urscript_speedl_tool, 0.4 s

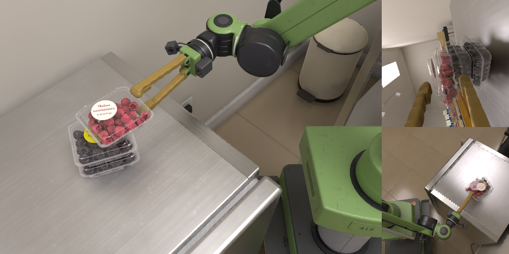R -106 609 521, -68 5 -73, 4 100 4, 50. Camera 715, -1 80 60, 100 1 0

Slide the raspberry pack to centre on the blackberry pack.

speedl(in_tool([-0.003, -0.051, -0.021, 0.00, 0.29, 0.02]), a=5)
rq_move(122)
